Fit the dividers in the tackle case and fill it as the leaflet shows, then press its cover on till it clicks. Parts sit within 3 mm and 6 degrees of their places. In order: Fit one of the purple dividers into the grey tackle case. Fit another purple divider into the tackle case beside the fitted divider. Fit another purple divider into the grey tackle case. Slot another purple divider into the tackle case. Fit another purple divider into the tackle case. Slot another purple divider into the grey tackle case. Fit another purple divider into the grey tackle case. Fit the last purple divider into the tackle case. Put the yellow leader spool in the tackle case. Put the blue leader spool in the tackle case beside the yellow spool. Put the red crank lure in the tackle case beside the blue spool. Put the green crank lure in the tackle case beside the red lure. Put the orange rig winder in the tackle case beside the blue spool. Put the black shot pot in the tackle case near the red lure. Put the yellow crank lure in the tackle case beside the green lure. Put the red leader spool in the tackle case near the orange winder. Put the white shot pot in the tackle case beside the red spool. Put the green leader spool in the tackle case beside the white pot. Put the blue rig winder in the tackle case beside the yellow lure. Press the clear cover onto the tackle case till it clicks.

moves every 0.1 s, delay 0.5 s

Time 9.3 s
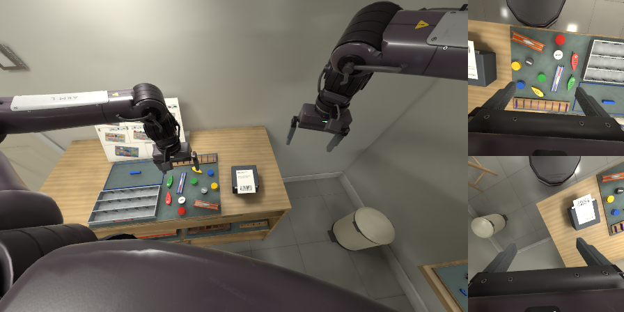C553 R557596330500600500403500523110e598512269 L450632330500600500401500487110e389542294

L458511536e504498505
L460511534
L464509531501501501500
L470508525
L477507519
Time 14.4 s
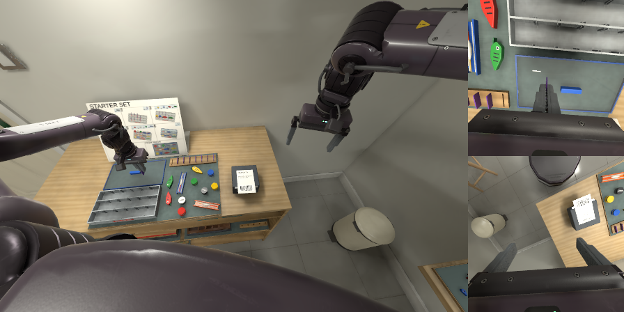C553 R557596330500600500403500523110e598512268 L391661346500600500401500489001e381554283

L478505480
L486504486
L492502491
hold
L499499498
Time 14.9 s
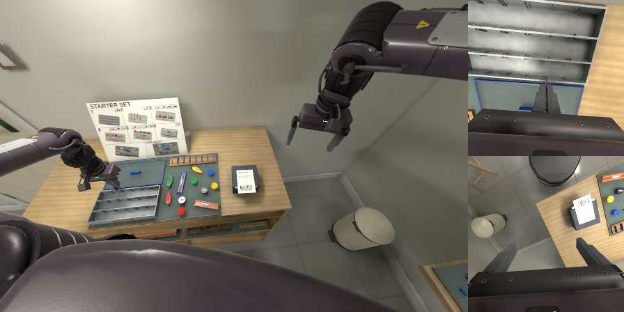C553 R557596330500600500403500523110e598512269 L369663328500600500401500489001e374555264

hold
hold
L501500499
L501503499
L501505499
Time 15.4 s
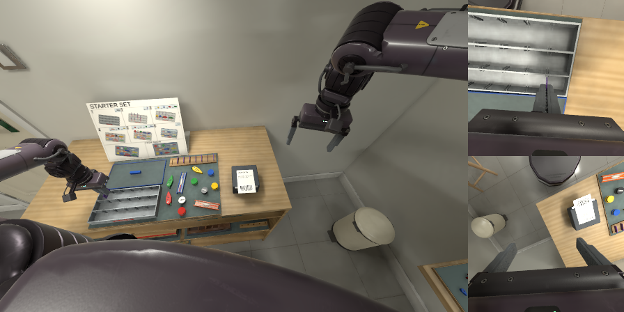C553 R557596330500600500403500523110e598512269 L361665321500600500401500489001e373555259

L501506499
hold
L501500499
hold
hold
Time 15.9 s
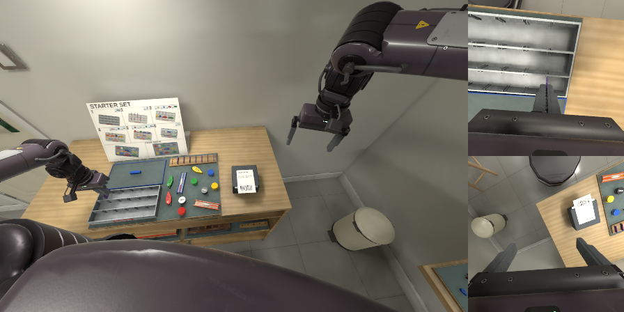C553 R557596330500600500403500523110e598512269 L361667321500600500401500489001e373555260

L501504499
L501509499
R501500499 L501510499
L501509499500500500515
L501505499
hold
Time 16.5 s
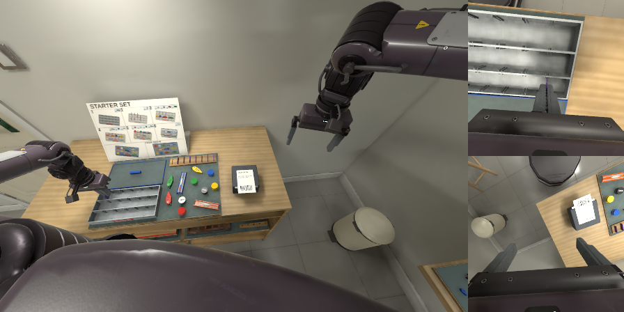C553 R557596330500600500403500523110e598512269 L361668322500600500401500489001e373555261

hold
L500498498
L500494498
L502489499
L505483502
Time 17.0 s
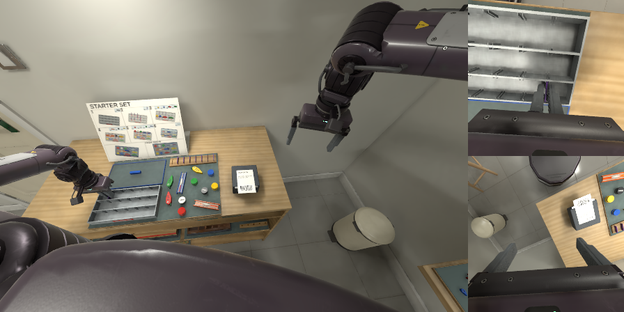C553 R557596330500600500403500523110e598512269 L361673321500600500401500489014e374555265

L508480504
L515482510
L523487516
L532493523
L539497528
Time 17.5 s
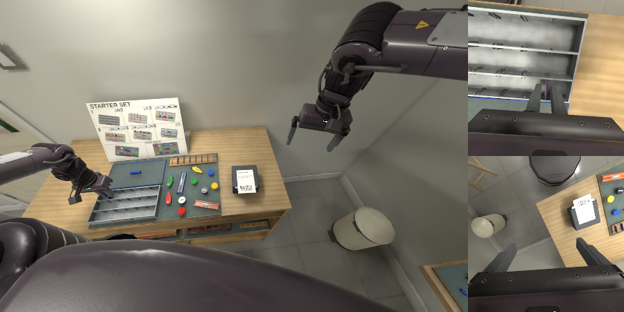C553 R557596330500600500403500523110e598512269 L362670321500600500401500489016e374555263

L545499531
L548499534
L549499535
L550499535
L550499535
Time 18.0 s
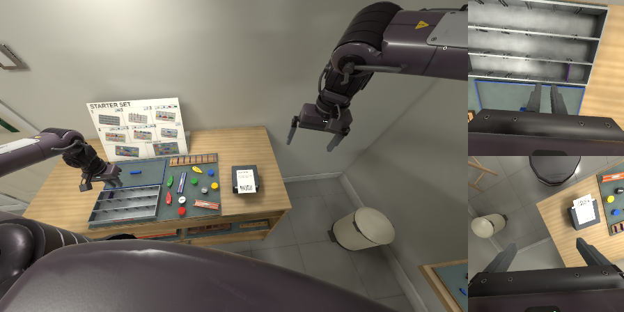C553 R557596330500600500403500523110e598512269 L374663331500600500401500489016e374555266

L548500534
L546501533501500500500e534504539
L542502529e535503535
L534502524
L526502517
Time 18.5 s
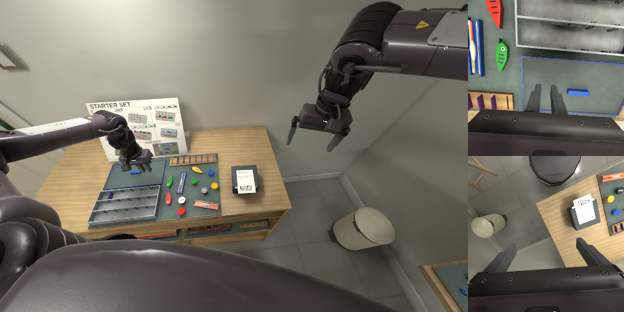C553 R557596330500600500403500523110e598512268 L400664351500600500401500489016e383556286

L517501511
L510501506
L505500502
hold
hold
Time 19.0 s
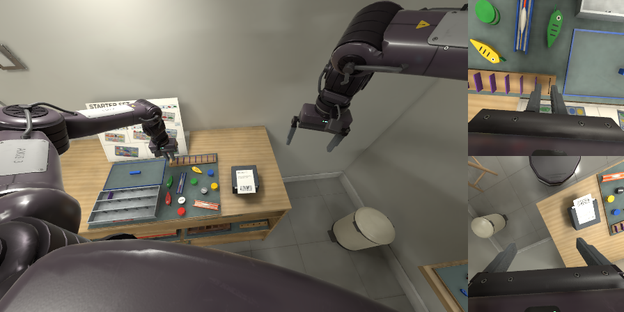C553 R557596330500600500403500523110e598512268 L422665367500600500401500489016e399558305

L501503498
L501508498
L500510498
L500510498
L500510498
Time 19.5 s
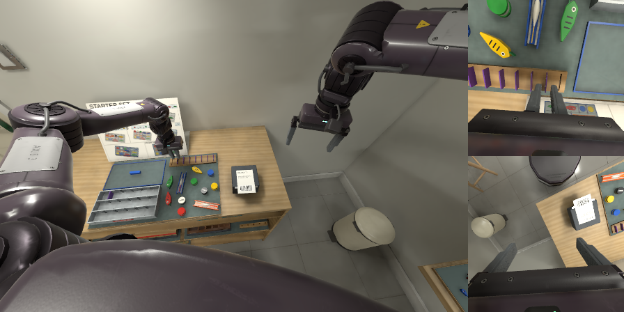C553 R557596330500600500403500523110e598512268 L426666370500600500401500489016e405560308

L500509498500500500484
L501505498
hold
L501499499
hold
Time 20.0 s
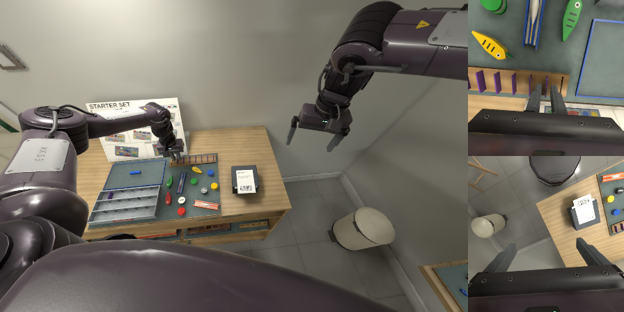C553 R557596330500600500403500523110e598512268 L426671370500600500401500489016e406562309

hold
L500498498
L500493498
L500486498
L498479496
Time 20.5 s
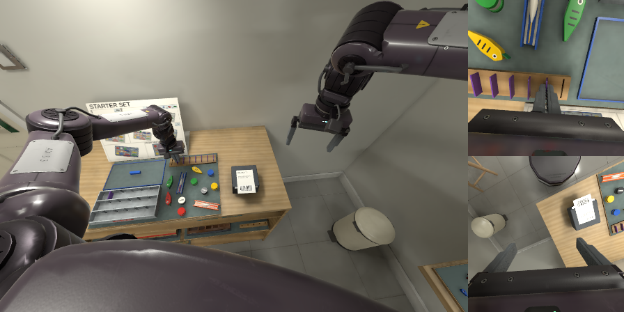C553 R557596330500600500403500523110e598512268 L426673370500600500401500489002e407564309

L493476492
L486478485
L478484478
L469491471e474490477
L462497465
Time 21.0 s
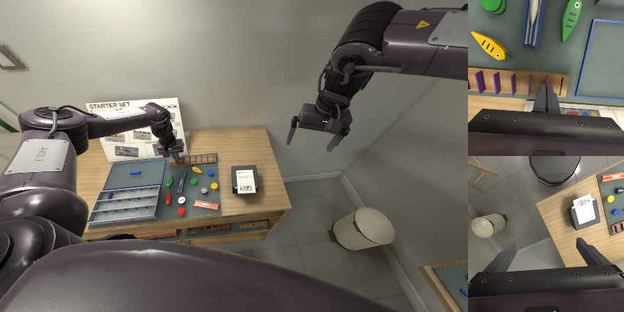C553 R557596330500600500403500523110e598512268 L426669370500600500401500489001e406562308

L457499461
L453499458
L452500456
L453501456
L456503459
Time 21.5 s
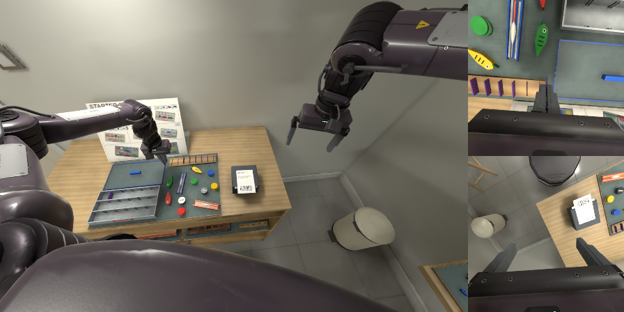C553 R557596330500600500403500523110e598512268 L414661359500600500401500489001e393556299

L460504463
L467505470
L475505477
L483504483
L490502490
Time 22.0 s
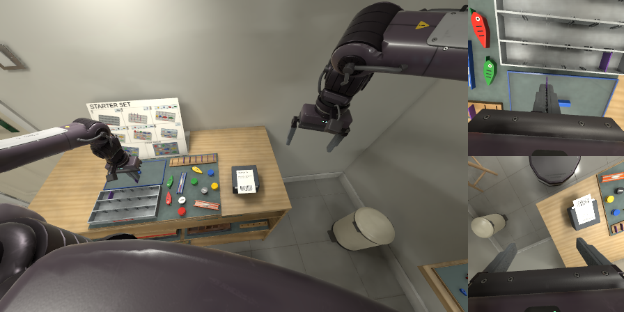C553 R557596330500600500403500523110e598512269 L388662336500600500401500489001e377555275

L496500495
hold
hold
L501501499
L501503499
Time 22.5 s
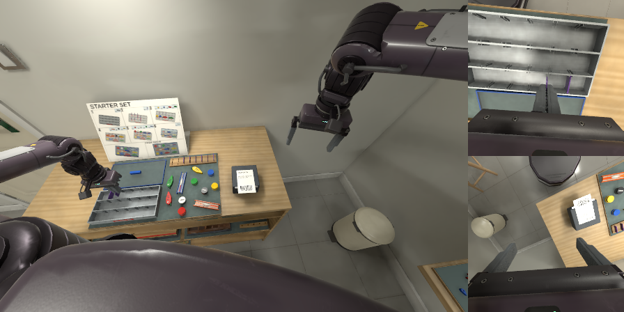C553 R557596330500600500403500523110e598512269 L373665323500600500401500489001e373554261

L501505499
L501506499
L501504499
hold
hold
hold
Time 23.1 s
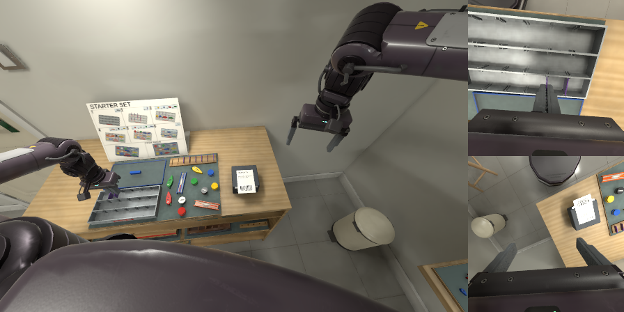C553 R557596330500600500403500523110e598512269 L372666323500600500401500489001e373554261

hold
hold
L501498500
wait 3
L501504499
L501509499
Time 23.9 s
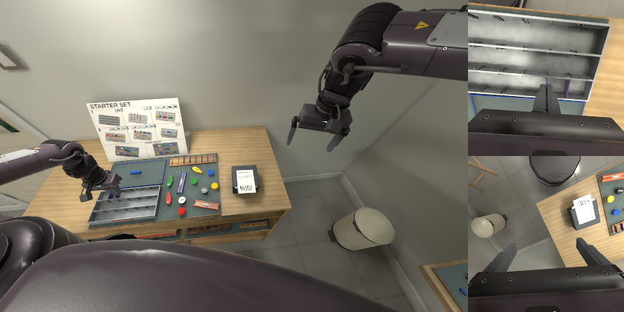C553 R557596330500600500403500523110e598512269 L372668323500600500401500489001e373554262

L501510499
L500509499500500500515
L500505499
L501501499
hold
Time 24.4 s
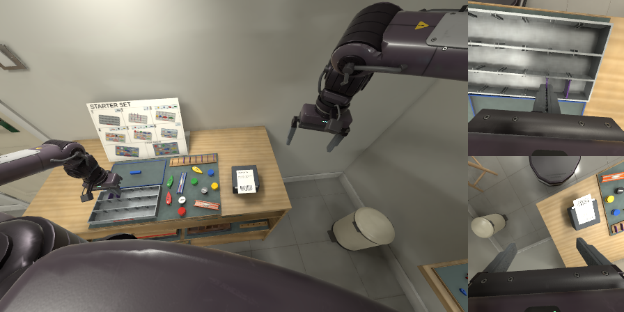C553 R557596330500600500403500523110e598512269 L372670323500600500401500489001e374554263

hold
hold
L501498498
L501494498
L501489499
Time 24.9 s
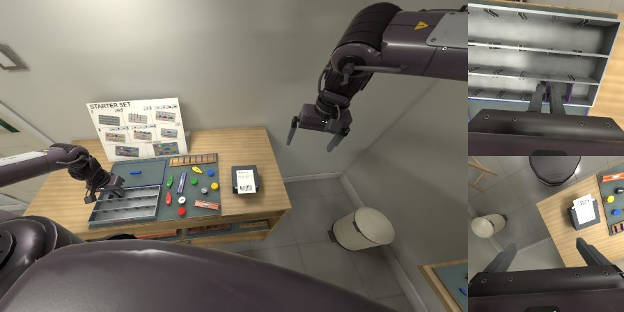C553 R557596330500600500403500523110e598512269 L372673323500600500401500489016e374555265

L504483502
L508480504
L515482510
L522487515
L530493522
L537497528
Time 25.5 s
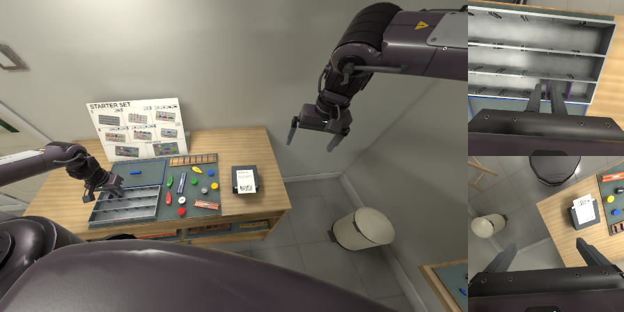C553 R557596330500600500403500523110e598512269 L372670323500600500401500489016e374555264

L542499532e514503540
L546499534e519501545
L547499535e523501544
L547499535e527503543
L547499534e531503542
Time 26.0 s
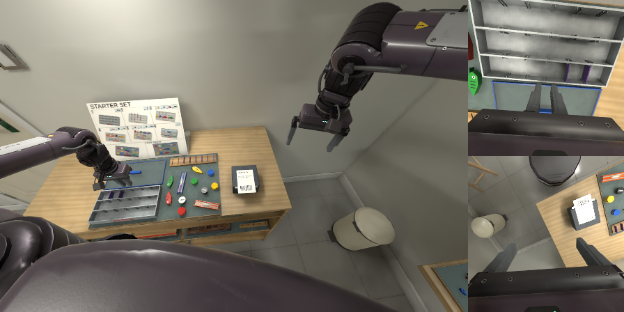C553 R557596330500600500403500523110e598512269 L384663332500600500401500489016e375555268

L547500533
L544501532
L540502529
L533503524
L526502518
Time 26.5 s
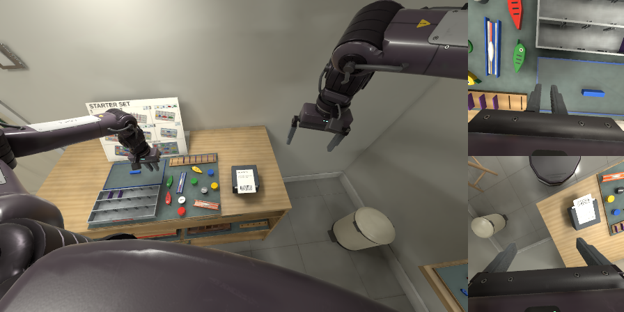C553 R557596330500600500403500523110e598512268 L409663352500600500401500489016e385555289

L516501511
L509500506
L505500501
L502499499
hold
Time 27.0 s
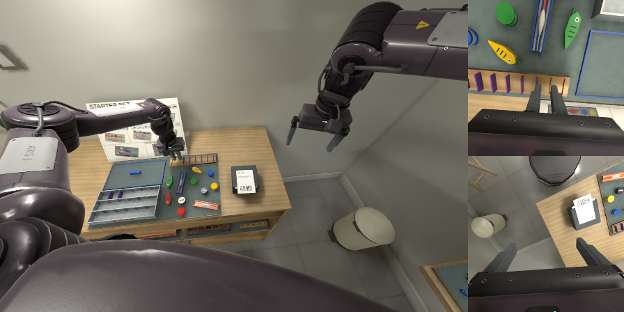C553 R557596330500600500403500523110e598512268 L430665368500600499401500489016e403559307

hold
L500504498
L500509498
L500511498
L501510498
L501510498
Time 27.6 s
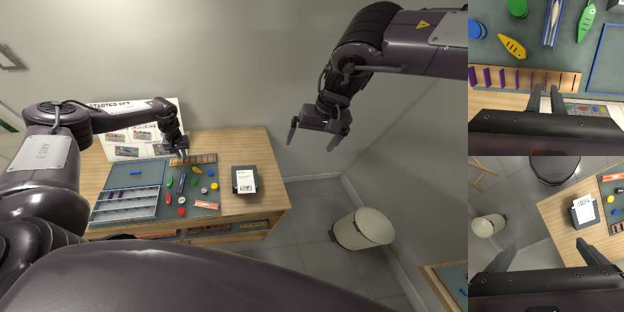C553 R557596330500600500403500523110e598512268 L434666371500600500401500489016e408560311

L500509499501500500484
L500505499
hold
hold
L501498498
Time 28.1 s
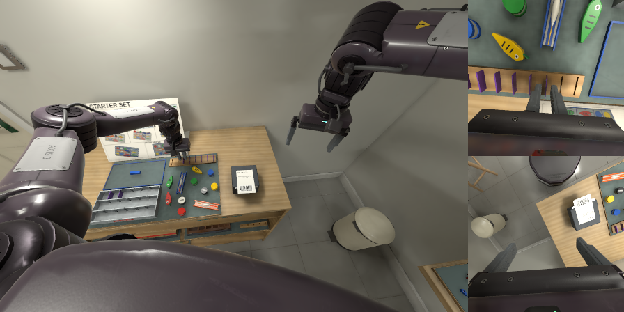C553 R557596330500600500403500523110e598512268 L434671371500600500401500489016e410563311

hold
hold
L501493498e504495504
L500486498
L497479495
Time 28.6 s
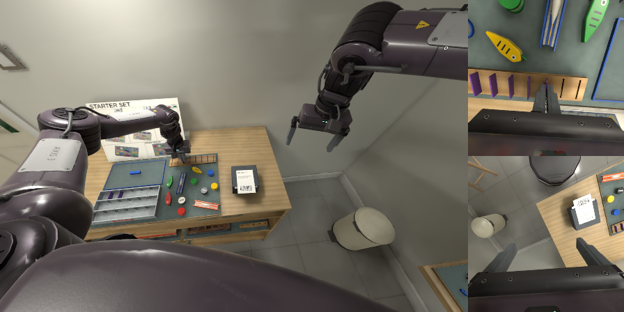C553 R557596330500600500403500523110e598512268 L434674371500600501401500489002e410565311

L493476491
L487478486
L479484479
L471492472
L464497466
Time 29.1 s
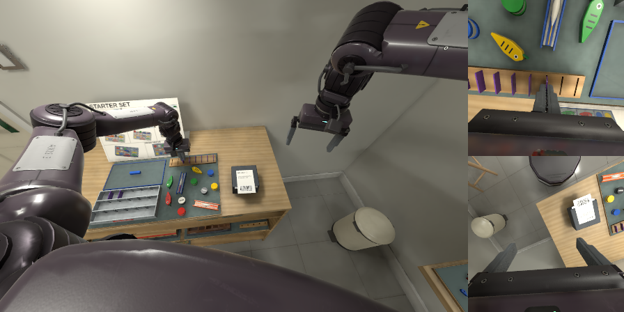C553 R557596330500600500403500523110e598512268 L433670371500600501401500489001e409562311

L458499460
L456499457
L455500456
L455502456499500500500
L458503459
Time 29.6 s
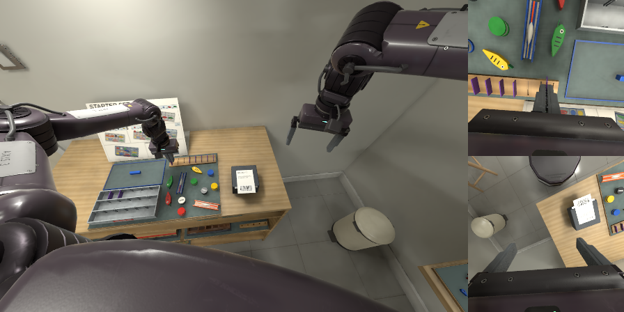C553 R557596330500600500403500523110e598512268 L422662360500600501401500489001e396557302

L463504464
L470505470
L476505476
L484503484
L491502490
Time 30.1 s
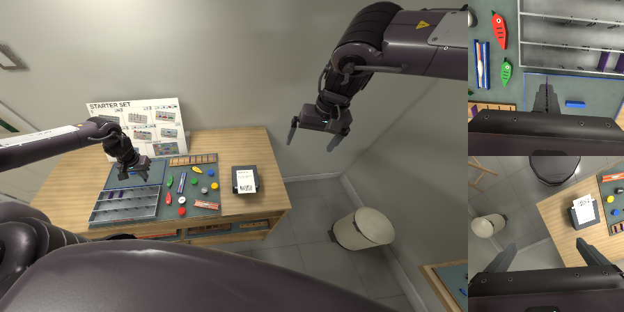C553 R557596330500600500403500523110e598512269 L397662337500600500401500489001e379555278

L497501495
hold
hold
L500500499
L500502500
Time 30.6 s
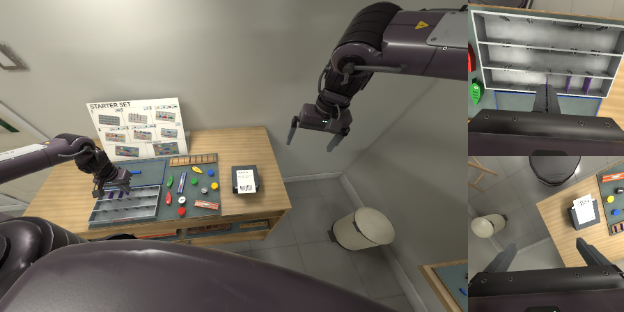C553 R557596330500600500403500523110e598512269 L383665324500600500401500489001e374554263

L501505499
L501506499
L500504499
hold
hold
hold
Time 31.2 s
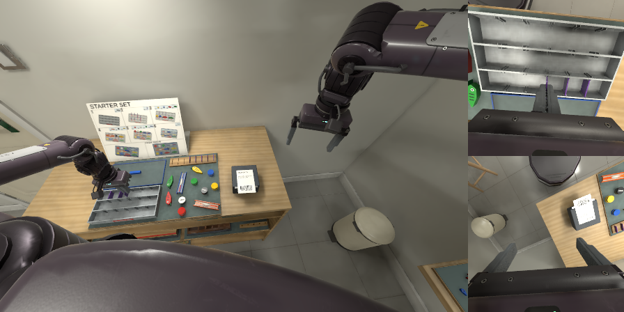C553 R557596330500600500403500523110e598512269 L383666324500600500401500489001e373554263

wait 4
L500504498
L500508498
L500510498
L501510498500500500515
L501506498
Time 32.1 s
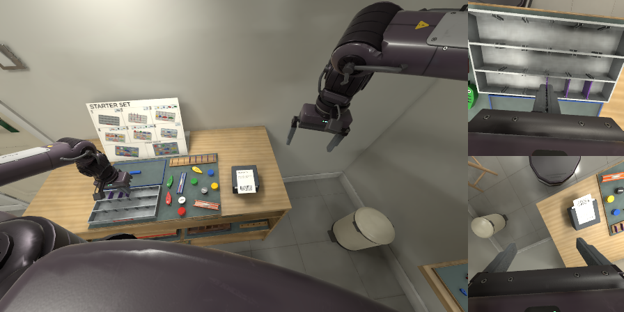C553 R557596330500600500403500523110e598512269 L382668324500600500401500489001e374554264

hold
hold
hold
L501494500
L501489500
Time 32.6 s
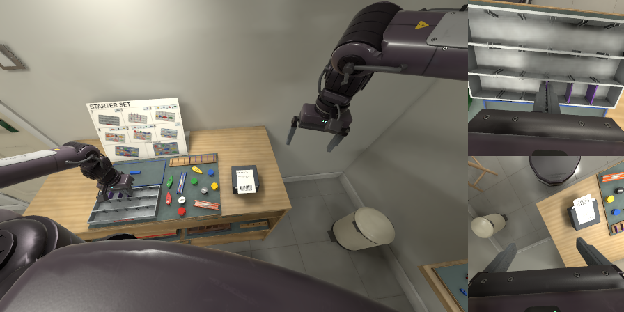C553 R557596330500600500403500523110e598512269 L382673324500600500401500489001e374555266

L503483501
L507480504
L515482510
L521487516
L529493522
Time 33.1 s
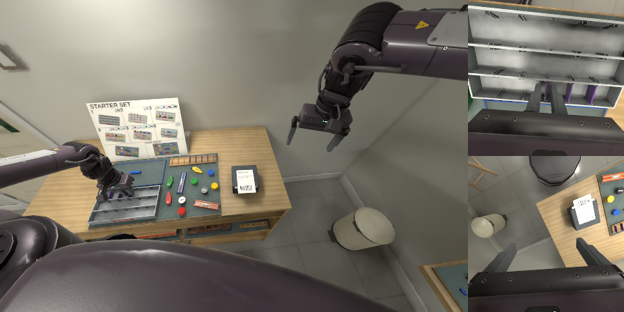C553 R557596330500600500403500523110e598512269 L382672324500600500401500489016e374555266

L536498527e512502537
L541499531e517501543
L543498534e522500545
L544498534
L545499535
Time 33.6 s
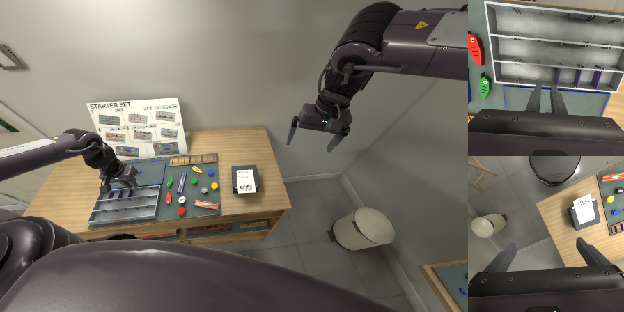C553 R557596330500600500403500523110e598512269 L390664330500600500401500489016e375555267

L545500534
L544500534
L542502531e540505537
L538502528
L531501524
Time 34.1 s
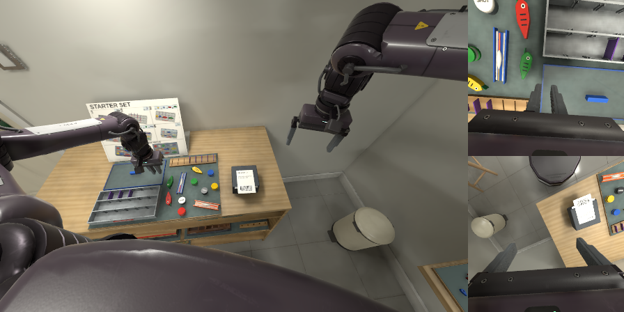C553 R557596330500600500403500523110e598512268 L413664349500600500401500489016e384555288

L524502517
L516502511
L509501506
L504500502
hold
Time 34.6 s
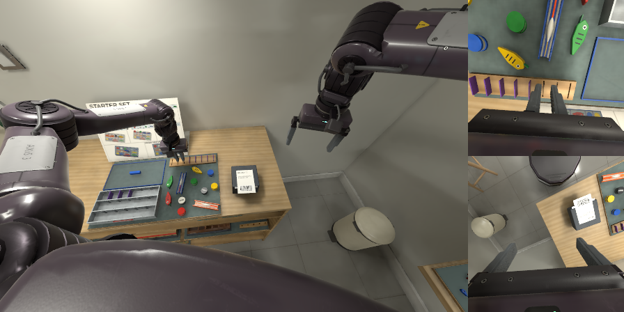C553 R557596330500600500403500523110e598512268 L435665367500600500401500489016e403558307

hold
hold
L501503499
L501508499
L501510498
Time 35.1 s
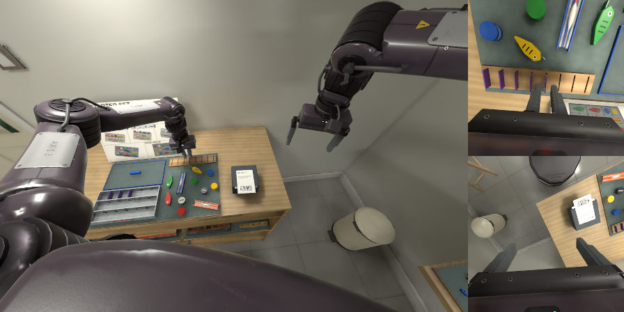C553 R557596330500600500403500523110e598512268 L441666372500600500401500489016e412560313

L501510498
L501510498
L500509498500500500484
L500505498
hold
hold
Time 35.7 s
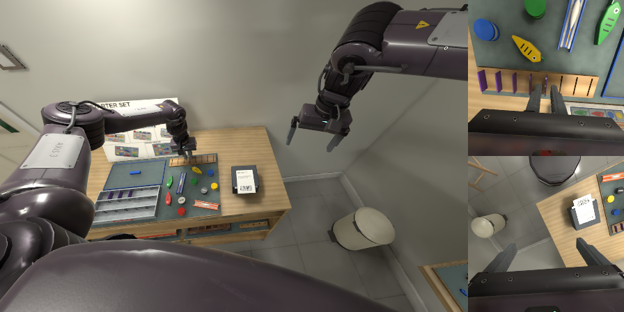C553 R557596330500600500403500523110e598512268 L441670372500600500401500489016e413562313

hold
L500493499
L500486498
L498479495
L494476491e489486497
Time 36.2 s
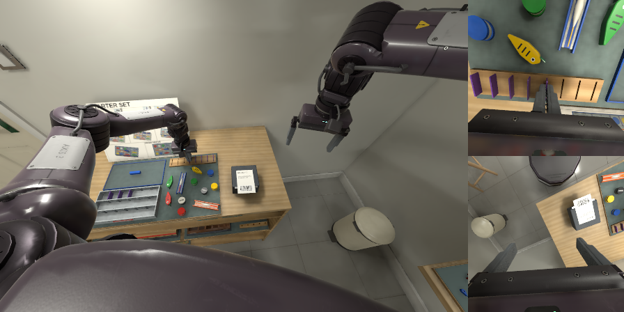C553 R557596330500600500403500523110e598512268 L441673372500600500401500489002e415564313

L487478485
L481484478
L473492471
L466497464
L461499459
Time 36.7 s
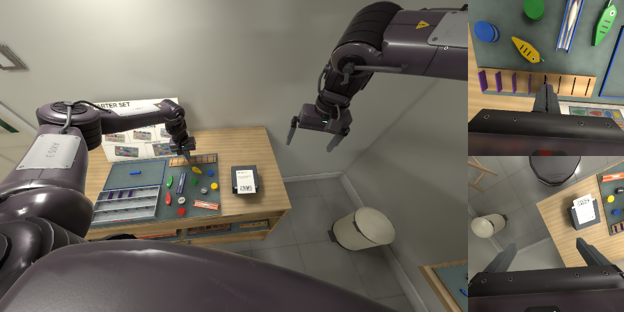C553 R557596330500600500403500523110e598512268 L440667371500600500401500489001e412562312

L458499456
L458499454
L458499454
L458500454
L458502455
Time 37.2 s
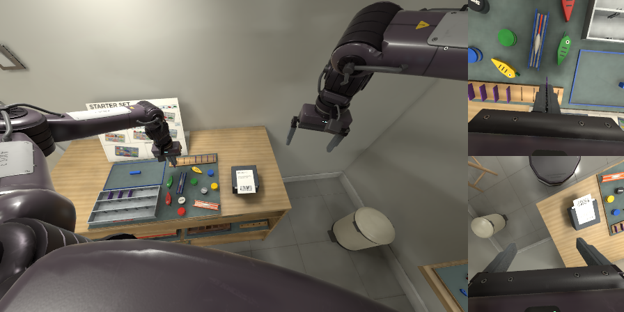C553 R557596330500600500403500523110e598512268 L426661356500600500401500489001e395556301

L461504458
L464504462
Re498500502 L471505469e494501469
L478505476
L486503484
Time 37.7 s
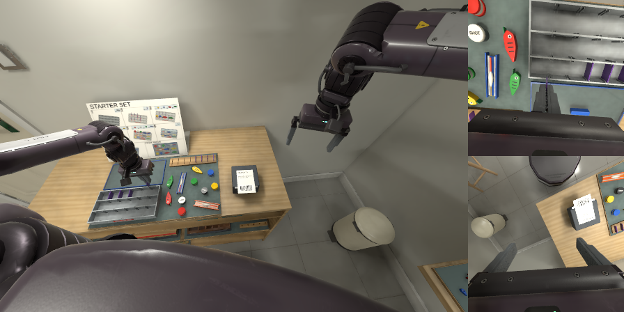C553 R557596330500600500403500523110e598512269 L402662331500600500401500489001e377555275

L491502489
hold
hold
L501499499
hold
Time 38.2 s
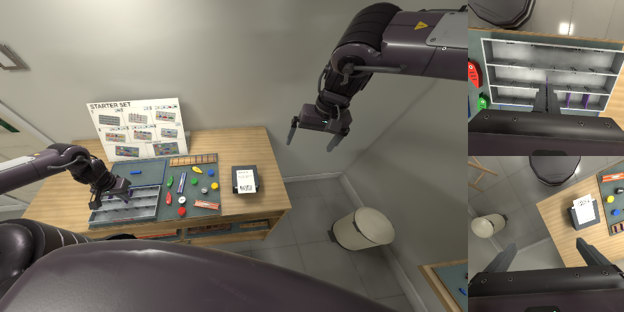C553 R557596330500600500403500523110e598512269 L386665314500600500401500489001e372555254

hold
L500501499
L500503499
L501505499
L501506499
L501504498
hold
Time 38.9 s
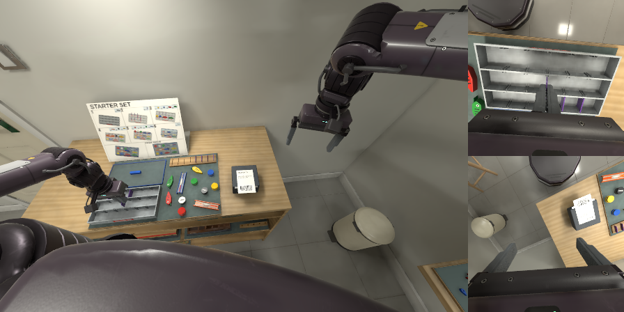C553 R557596330500600500403500523110e598512269 L384665313500600500401500489001e372554252

hold
hold
L500504499
L500509499
L501510499
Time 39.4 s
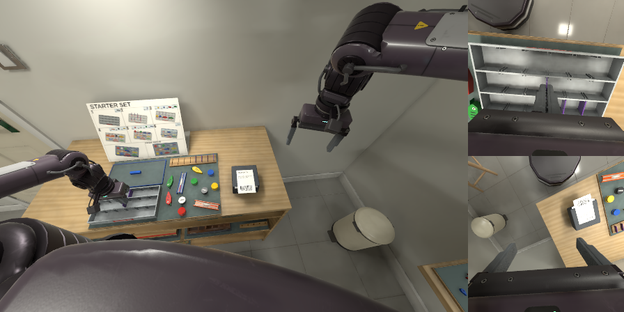C553 R557596330500600500403500523110e598512269 L384668313500600500401500489001e372554254

L501509499500500501515
L501505499
L500501499501500500500
hold
hold
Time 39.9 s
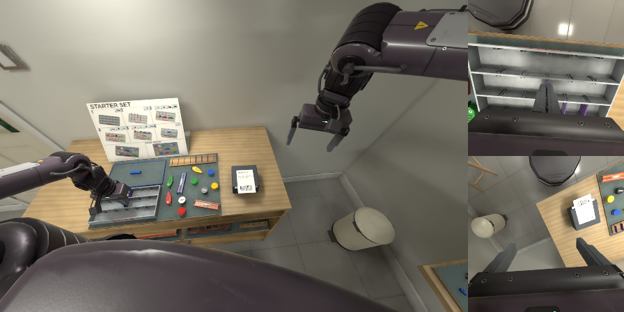C553 R557596330500600500403500523110e598512269 L384671313500600500401500489001e372555255

hold
L501498499
L501494499
L501489499
L504483501
